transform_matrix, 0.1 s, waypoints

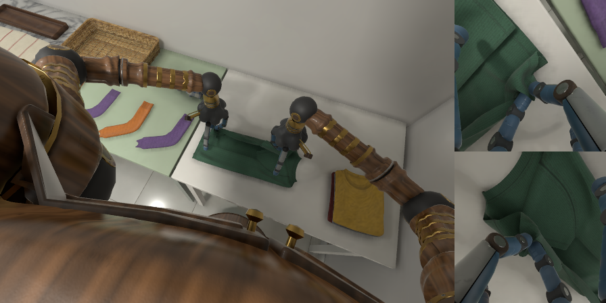R 539 -50 82, 0 0 -100, -7 100 0, 0, tips 0 -10 179, 116 0 177, 1 9 179, -124 0 174. L 547 273 50, 0 0 -100, -7 100 0, 0, tips 0 10 179, 116 0 177, 0 -10 178, -116 0 177. Base. Camera 92 24 915, 38 15 -91, 37 -93 0
right matrix: -0.997 -0.072 0.001 0.539 -0.072 0.997 0.000 -0.050 -0.001 0.000 -1.000 0.082; gripper: 0.000; thumb: 0.000 -0.010 0.179; index: 0.116 0.000 0.177; middle: 0.001 0.009 0.179; ring: -0.124 0.000 0.174
left matrix: -0.997 -0.071 -0.004 0.547 -0.071 0.997 -0.001 0.273 0.005 -0.001 -1.000 0.050; gripper: 0.000; thumb: 0.000 0.010 0.179; index: 0.116 0.000 0.177; middle: 0.000 -0.010 0.178; ring: -0.116 0.000 0.177
base: 0.000 0.000 0.000

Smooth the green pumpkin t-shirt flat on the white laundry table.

right matrix: -0.998 -0.068 -0.007 0.524 -0.068 0.998 -0.001 -0.052 0.007 -0.001 -1.000 0.067; thumb: 0.000 0.016 0.162; index: 0.115 0.000 0.177; middle: 0.000 -0.027 0.151; ring: -0.130 0.000 0.170
left matrix: -0.997 -0.071 -0.005 0.542 -0.071 0.997 0.000 0.272 0.005 0.000 -1.000 0.046; thumb: 0.000 -0.014 0.163; index: 0.116 0.000 0.176; middle: 0.000 0.024 0.153
base: 0.000 -0.001 0.000
